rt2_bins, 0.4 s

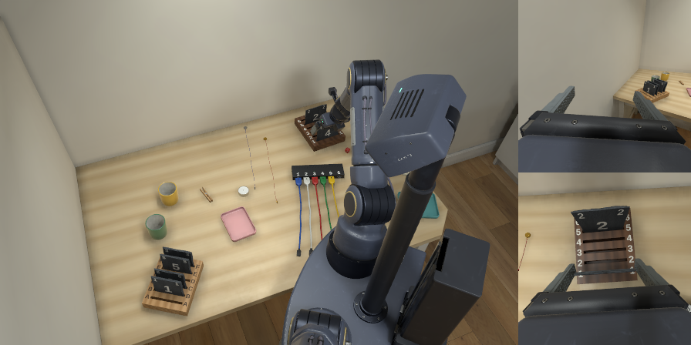R 323 -670 77, 35 -31 -89, -66 -75 0, 110. L 210 501 280, 98 -19 -7, -20 -97 -16, 110. Base. Camera 4 587 1320, 28 -58 -76, -91 -42 -1

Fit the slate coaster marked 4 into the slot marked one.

0 128 128 148 128 128 128 0 128 128 128 128 128 128 0 128 128 128
